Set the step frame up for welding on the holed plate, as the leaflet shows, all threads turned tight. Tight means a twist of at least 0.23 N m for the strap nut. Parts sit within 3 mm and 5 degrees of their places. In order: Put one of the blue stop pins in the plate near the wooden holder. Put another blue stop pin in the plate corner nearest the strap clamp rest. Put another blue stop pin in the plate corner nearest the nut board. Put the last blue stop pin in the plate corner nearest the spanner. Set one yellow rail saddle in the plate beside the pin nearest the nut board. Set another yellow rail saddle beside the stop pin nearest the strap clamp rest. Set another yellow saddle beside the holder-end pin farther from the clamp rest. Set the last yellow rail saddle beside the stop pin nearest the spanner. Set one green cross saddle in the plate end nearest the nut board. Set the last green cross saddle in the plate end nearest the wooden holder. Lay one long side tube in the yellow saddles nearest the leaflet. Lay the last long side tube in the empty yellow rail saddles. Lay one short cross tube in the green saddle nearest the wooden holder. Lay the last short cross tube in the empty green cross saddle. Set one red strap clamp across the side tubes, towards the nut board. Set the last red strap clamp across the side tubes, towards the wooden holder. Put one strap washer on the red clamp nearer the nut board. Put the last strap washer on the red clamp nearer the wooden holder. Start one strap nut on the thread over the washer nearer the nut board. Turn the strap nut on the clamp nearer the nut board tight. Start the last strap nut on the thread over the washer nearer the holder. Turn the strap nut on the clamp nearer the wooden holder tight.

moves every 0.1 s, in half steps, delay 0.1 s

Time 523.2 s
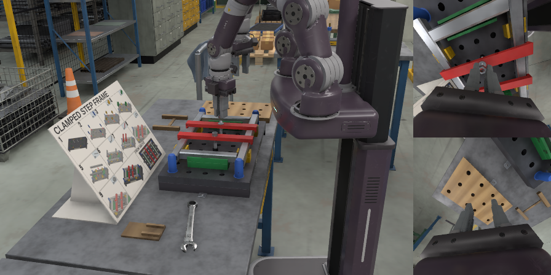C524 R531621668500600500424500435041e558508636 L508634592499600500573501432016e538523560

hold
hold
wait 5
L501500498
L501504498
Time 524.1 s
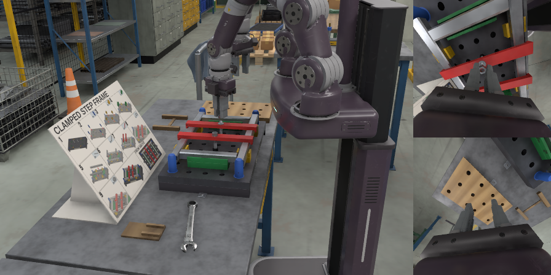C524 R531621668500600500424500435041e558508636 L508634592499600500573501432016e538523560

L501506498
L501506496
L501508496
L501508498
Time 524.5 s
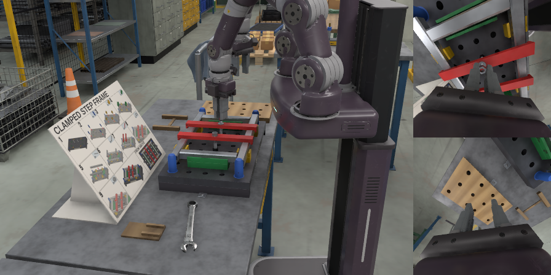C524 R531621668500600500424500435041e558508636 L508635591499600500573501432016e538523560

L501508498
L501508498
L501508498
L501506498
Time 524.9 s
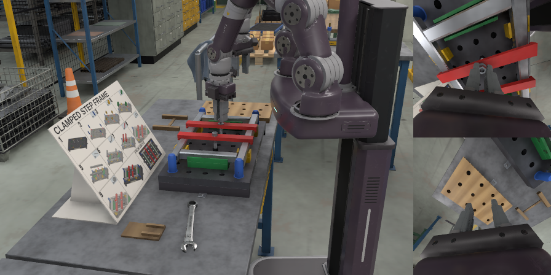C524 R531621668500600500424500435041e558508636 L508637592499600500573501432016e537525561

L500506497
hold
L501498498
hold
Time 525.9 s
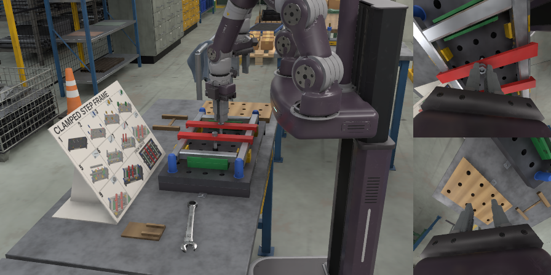C524 R531621668500600500424500435041e558508636 L508637592499600500573501432016e537525561

L500500497500608500500
L500500497500610500500
L501500498500610500500
L501500498500610500500
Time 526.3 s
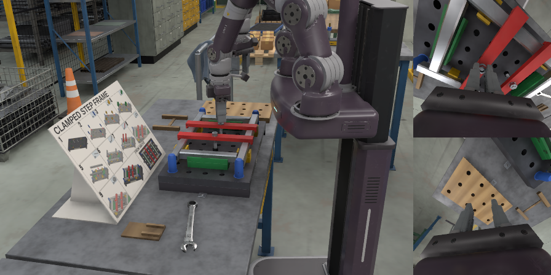C524 R531621668500600500424500435041e558508636 L508637592499600500507500400016e537525561

L501500498500610500500
L501500498500610500500
L501500498500610500500
L500500500499610502500
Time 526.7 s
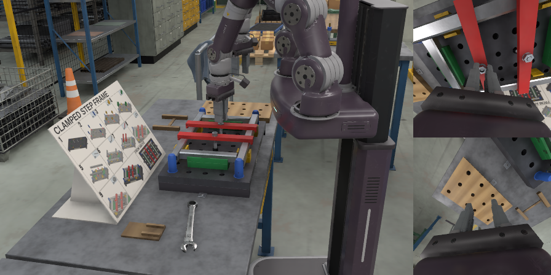C524 R531621668500600500424500435041e558508636 L508638591499600500430500428016e537525561

L500500500499608502500
L500500500500608500500
L501500498500608500500
L503500500500608500500
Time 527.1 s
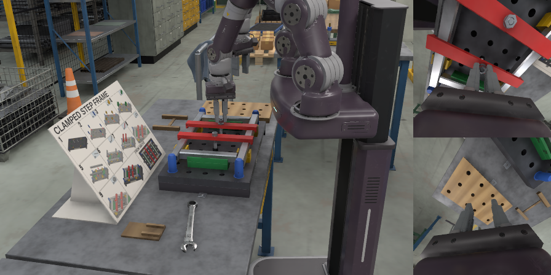C524 R531621668500600500424500435041e558508636 L508638591499600500400499503016e537525561

L503500500500610500500
L503500500500610500500
L503500500500610500500
L503500500500610500500
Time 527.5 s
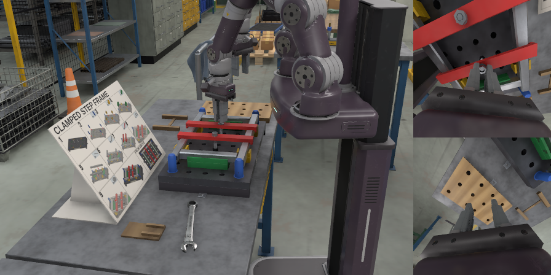C524 R531621668500600500424500435041e558508636 L508638591499600500435499576016e537525561

L503502500500610500500
L503502500500610500500
L504502498500608500500
L504502498500602500500
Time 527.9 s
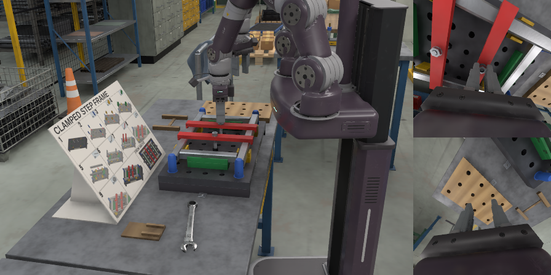C524 R531621668500600500424500435041e558508636 L508638592499600500512500599016e537525561

L504502498500564500500
hold
hold
hold
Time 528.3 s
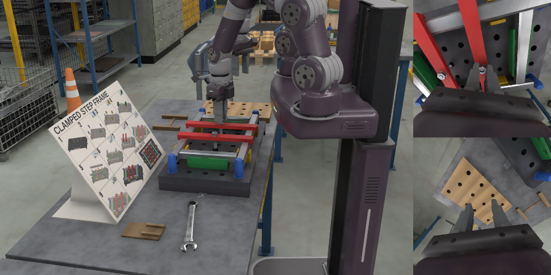C524 R531621668500600500424500435041e558508636 L508638592499600500558500582016e537525561

L501498498500500500500
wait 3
L501498498500500500511
hold
hold
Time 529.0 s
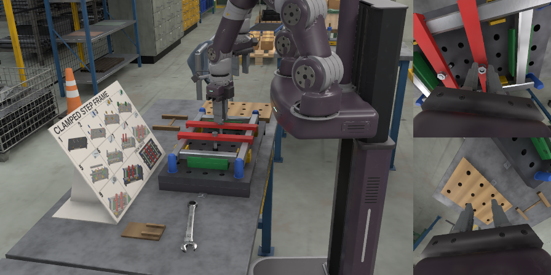C524 R531621668500600500424500435041e558508636 L508638592499600500558500581027e537525561

hold
L502500497500482500500
L502500497502440501500
L502502497502408501500
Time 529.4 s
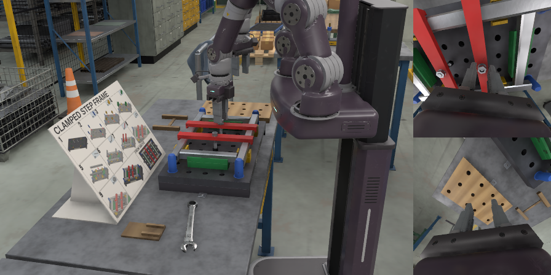C524 R531621668500600500424500435041e558508636 L508638592499600500548500588027e537525561

L502500497500396500500
L501500498500394500500
L501498498500394500500
L501498498501394498500
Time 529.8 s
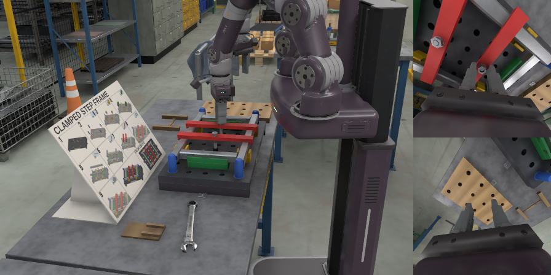C524 R531621668500600500424500435041e558508636 L508638592499600500472499596027e537525561

L501498498502394501500
L501500498500396500500
L501500498500394500500
L501498498500394500500
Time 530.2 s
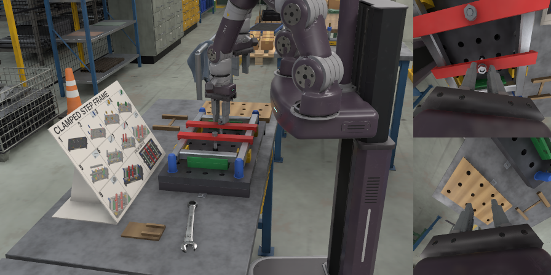C524 R531621668500600500424500435041e558508636 L508638592499600500417499556027e537525561

L502498497500394500500
L502498497502394501500
L501498498502394501500
L501500498501394498500
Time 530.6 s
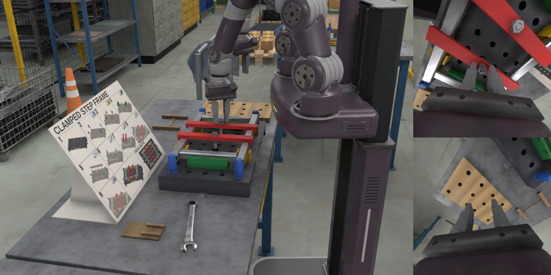C524 R531621668500600500424500435041e558508636 L508638592498600500405498469027e537525561

L501500498501394498500
L501498498500394500500
L501498498500392500500
L501498498502394501500
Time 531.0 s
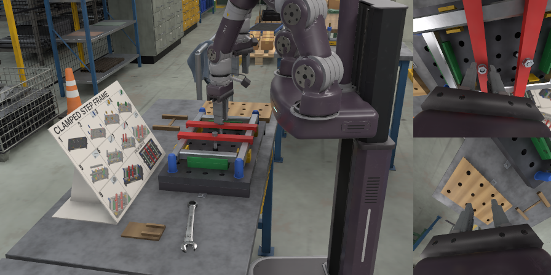C524 R531621668500600500424500435041e558508636 L508638592499600500448499415027e537525561

L500500497502396501500
L502500497500396500500
L502498497501394498500
L501498498502394501500
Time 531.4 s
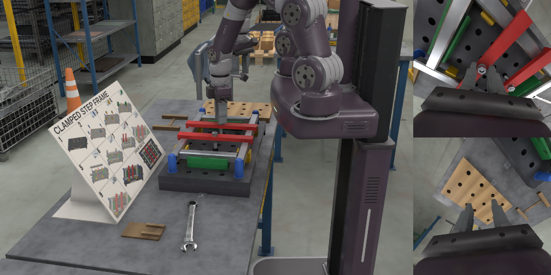C524 R531621668500600500424500435041e558508636 L508638591499600500535500406027e537525561

L501498498502394501500
L501498498500394500500
L501500498500394500500
L501500498502410501500
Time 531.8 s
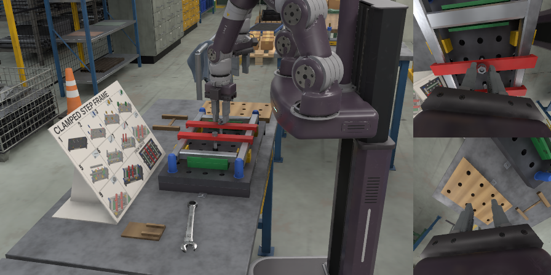C524 R531621668500600500424500435041e558508636 L508638592499600500592501461027e537525561

L501498498502452501500
hold
hold
L501500498500500500486
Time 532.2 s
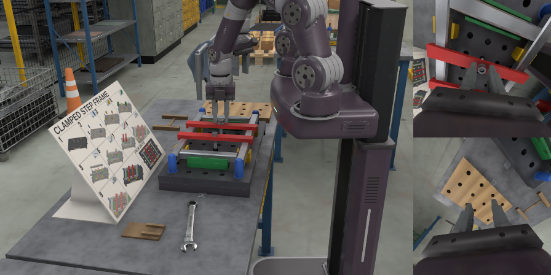C524 R531621668500600500424500435041e558508636 L508638592499600500600501491027e537525561

hold
hold
hold
L502498497500518500492
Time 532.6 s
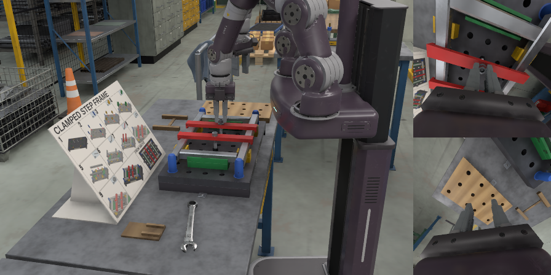C524 R531621668500600500424500435041e558508636 L508638592499600500600501491016e537525561

L502500497500558500492
L501500498500592500492
L501500498500604500500
L501500498500606500500
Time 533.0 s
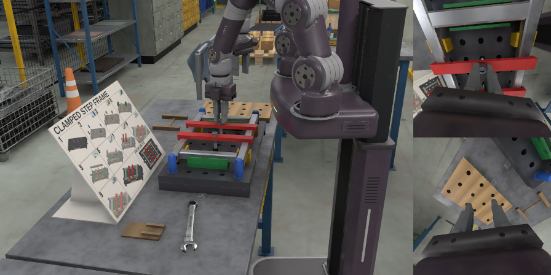C524 R531621668500600500424500435041e558508636 L508638592499600501584501445016e537525561

L501500498500606500500
L501500498500606500500
L501500498499606502500
L501500498499606502500
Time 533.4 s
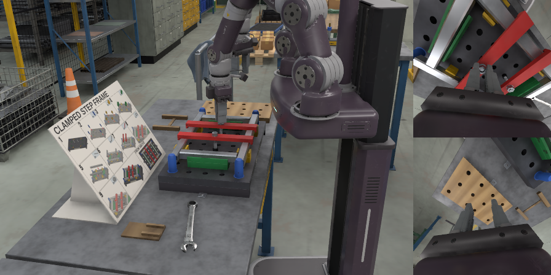C524 R531621668500600500424500435041e558508636 L508638592499600501518501402016e537525561

L501500498500606500500
L501500498500606500500
L501500498499606502500
L501500498499606502500
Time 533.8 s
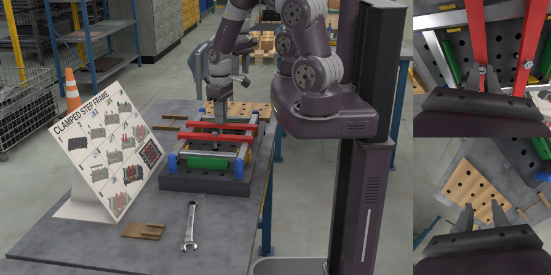C524 R531621668500600500424500435041e558508636 L508638591499600501442500419016e537525561

L501500498499606502500
L501500498499606502500
L501500498499606502500
L501500498499606502500
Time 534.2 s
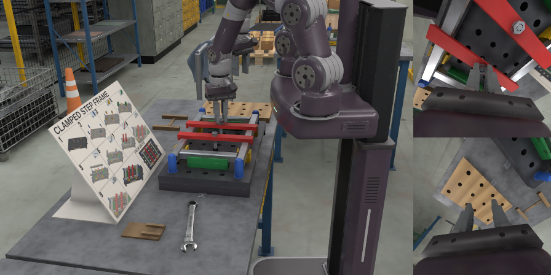C524 R531621668500600500424500435041e558508636 L508638591499600501401500485016e537525561

L501500498499606502500
L501500498499606502500
L501500498499606502500
L501500498499606502500
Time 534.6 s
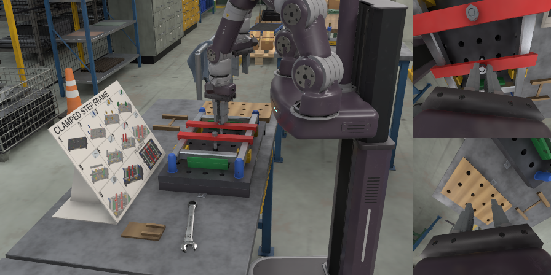C524 R531621668500600500424500435041e558508636 L508638591499600500421499561016e536525561

L501500498502606501500
L501500498502606501500
L501500498500606500500
L501500498500606500500
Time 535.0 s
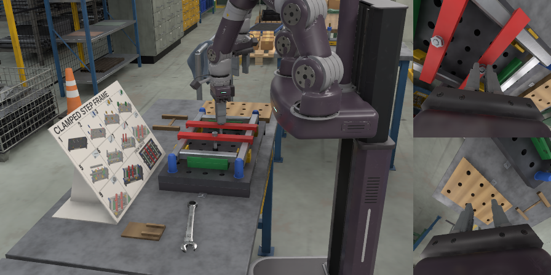C524 R531621668500600500424500435041e558508636 L508638592499600500490500600016e536525561

L501500498502606501500
L501500498500590500500
L501500498500546500500
hold
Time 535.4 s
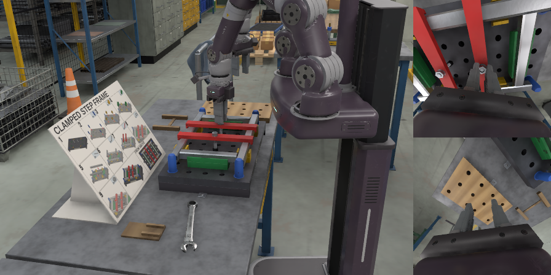C524 R531621668500600500424500435041e558508636 L508638592499600500556500583016e536525561

hold
L502500497500500500511
hold
L501498498502498501500
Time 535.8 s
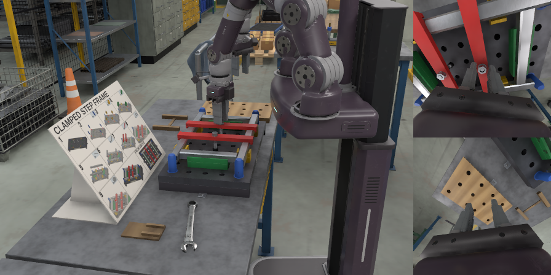C524 R531621668500600500424500435041e558508636 L508638591499600500558500582027e536525561

L501498498502464501500
L501498498500420500500
L501498498500398500500
L501498498500396500500
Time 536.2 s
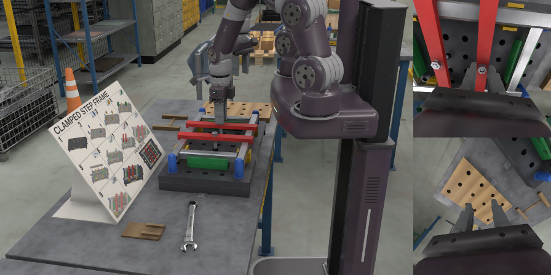C524 R531621668500600500424500435041e558508636 L508638592499600500522500598027e537525561

L501498498500394500500
L501500498500394500500
L501500498500394500500
L501498498502394501500
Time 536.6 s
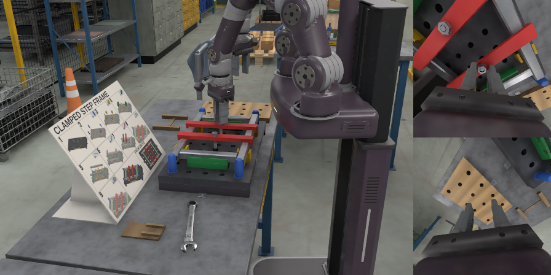C524 R531621668500600500424500435041e558508636 L508638592499600500445499584027e537525561

L501498498502394501500
L502498497500394500500
L501500498501396498500
L501500498501396498500
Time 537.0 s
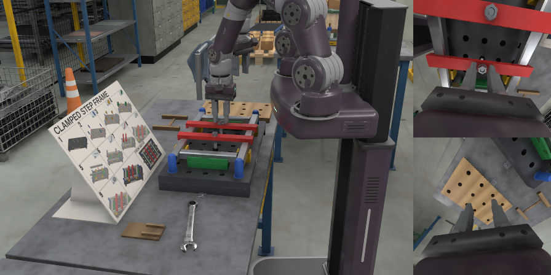C524 R531621668500600500424500435041e558508636 L508638592499600500402499518027e537525561

L500498497500394500500
L500498497500394500500
L501498498500394500500
L502500497500394500500
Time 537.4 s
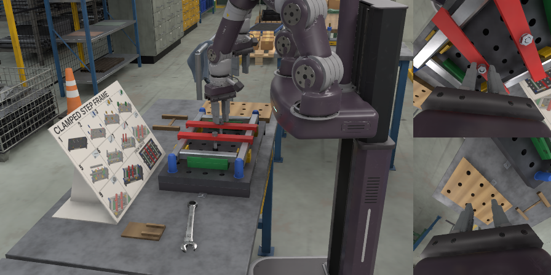C524 R531621668500600500424500435041e558508636 L508638592499600500419499442027e537525561

L501500498502394501500
L501498498502394501500
L502498497500394500500
L502498497501394498500
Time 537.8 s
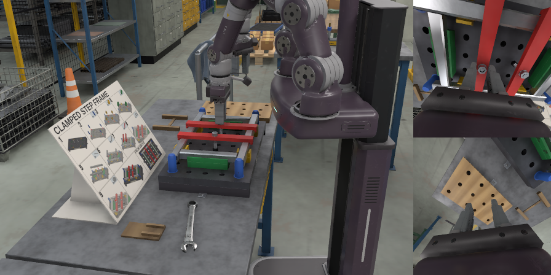C524 R531621668500600500424500435041e558508636 L508638592499600500485500401027e537525561

L501498498502394501500
L501498498502394501500
L501500498500394500500
L501500498500394500500
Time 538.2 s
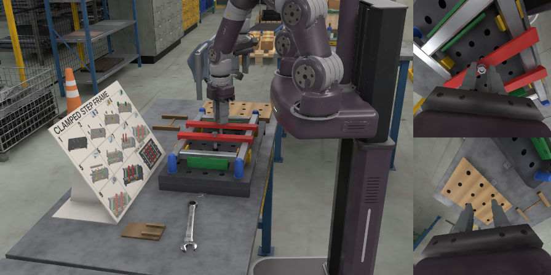C524 R531621668500600500424500435041e558508636 L508638591499600500561501421027e537525561

L501498498502394501500
L501498498502396501500
L501498498501430498500
L501498498500472500500
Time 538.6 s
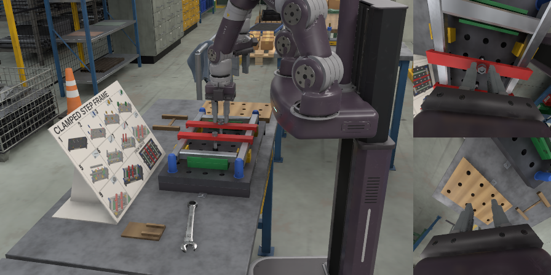C524 R531621668500600500424500435041e558508636 L508638592499600500599501485027e537525561

hold
L501500498500500500486
hold
hold
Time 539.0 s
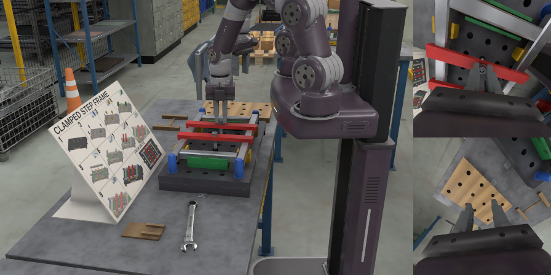C524 R531621668500600500424500435041e558508636 L508638592499600500600501492016e537526561

hold
L502498497500504500492
L502498497500538500492
L502498497500580500492
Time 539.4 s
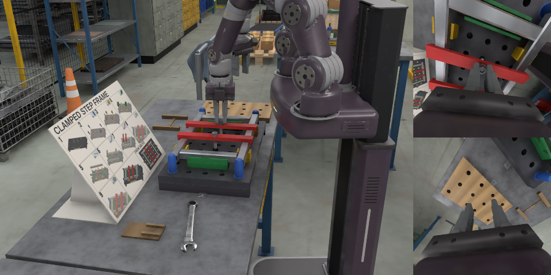C524 R531621668500600500424500435041e558508636 L508638592499600500599501487016e537526561

L502498497500600500500
L501498498500604500500
L501498498500606500500
L501498498500606500500
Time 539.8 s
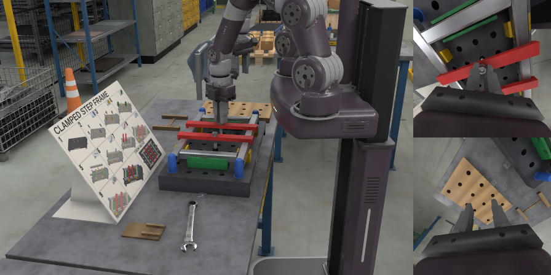C524 R531621668500600500424500435041e558508636 L508638592499600500564501423016e537525561

L501498498500606500500
L501498498500606500500
L501498498500606500500
L501498498499606502500
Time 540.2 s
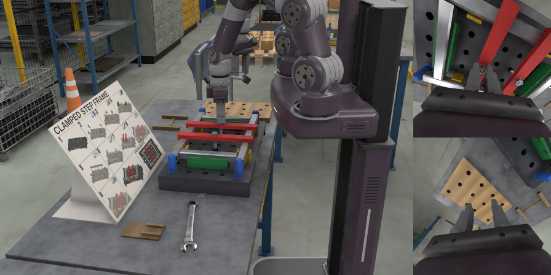C524 R531621668500600500424500435041e558508636 L508638592499600501489501401016e537525561

L501498498499606502500
L501498498500606500500
L501498498500606500500
L501498498499606502500
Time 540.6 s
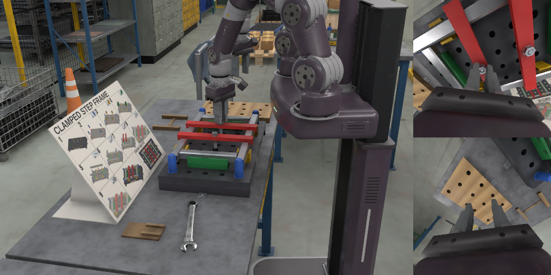C524 R531621668500600500424500435041e558508636 L508638591499600501420500440016e537525561

L501498498499606502500
L501498498499606502500
L501500498499606502500
L501500498499606502500
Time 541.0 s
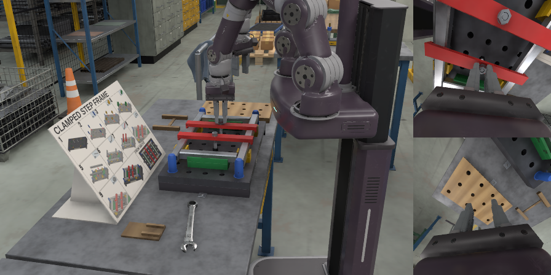C524 R531621668500600500424500435041e558508636 L508639591499600501401499515016e536526561

L503498500499606502500
L503500500499604502500
L503500500500606500500
L503500500500608500500
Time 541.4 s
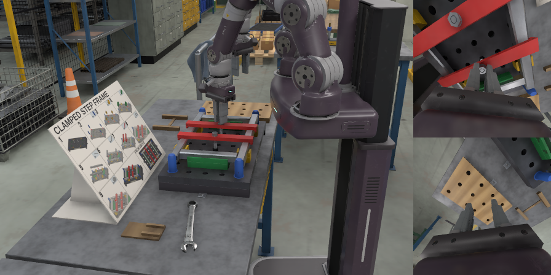C524 R531621668500600500424500435041e558508636 L508639591499600500442499582016e536526561

L503500500500606500500
L503500500500604500500
L503500500500606500500
L502500497500604500500
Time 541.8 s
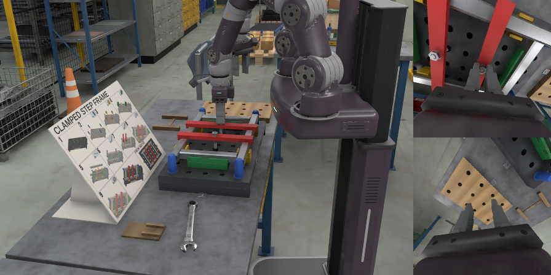C524 R531621668500600500424500435041e558508636 L508639592499600500519500598016e536526562

L502498497500570500500
L502498497500526500500
hold
hold
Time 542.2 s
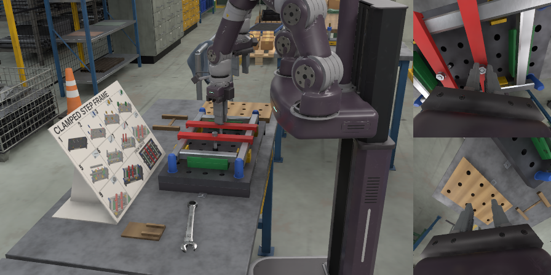C524 R531621668500600500424500435041e558508636 L508639592499600500557500582016e536526561

L502498497500500500511
hold
hold
hold
L500500500500484500500
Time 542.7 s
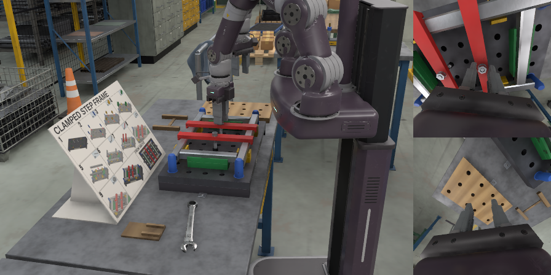C524 R531621668500600500424500435041e558508636 L508639591499600500557500582027e536526561

L500500500500442500500
L501498498500408500500
L502498497502396501500
L502498497502394501500
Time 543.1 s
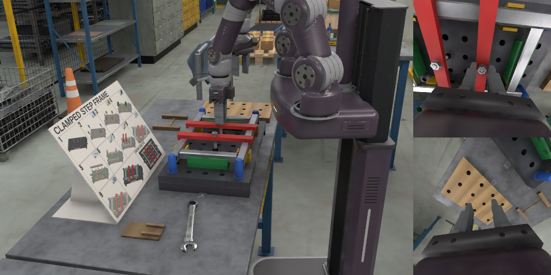C524 R531621668500600500424500435041e558508636 L508639592499600500522500598027e536526562

L501498498500392500500
L501500498500394500500
L501500498500394500500
L501498498500394500500
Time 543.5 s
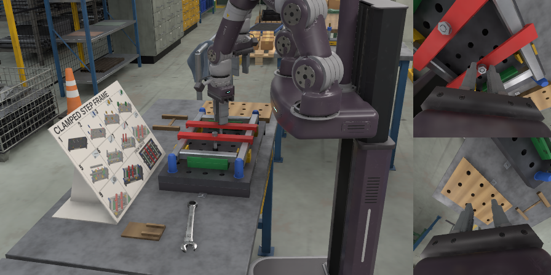C524 R531621668500600500424500435041e558508636 L508639592499600500453499588027e537526561

L501498498500394500500
L501498498500394500500
L501498498500396500500
L501500498502394501500
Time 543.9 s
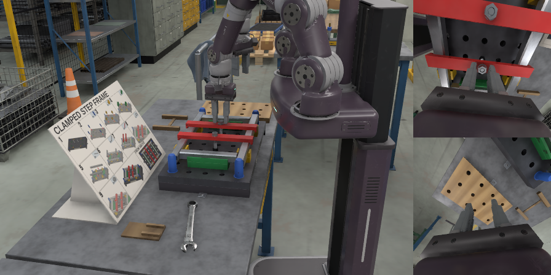C524 R531621668500600500424500435041e558508636 L508639592499600500404499527027e537526562

L501500498502394501500
L502498497501394498500
L502498497501394498500
L501498498500394500500
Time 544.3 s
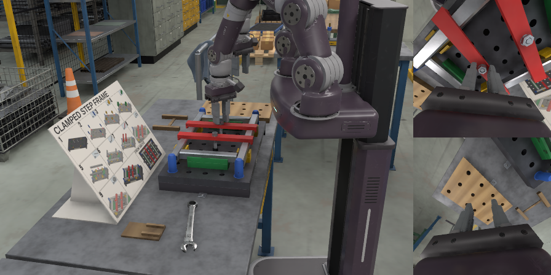C524 R531621668500600500424500435041e558508636 L508639592499600500419499441027e537526561

L501498498500396500500
L501500498502394501500
L500500497502394501500
L501498498500394500500
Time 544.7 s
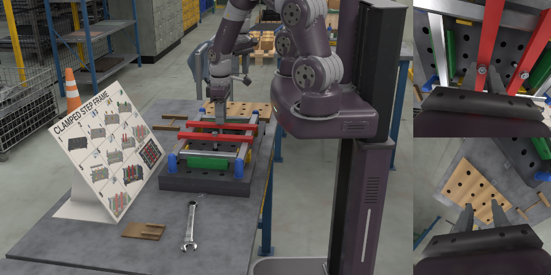C524 R531621668500600500424500435041e558508636 L508639592499600500486500401027e537526561

L501498498500394500500
L501498498502394501500
L501498498502394501500
L502498497501394498500
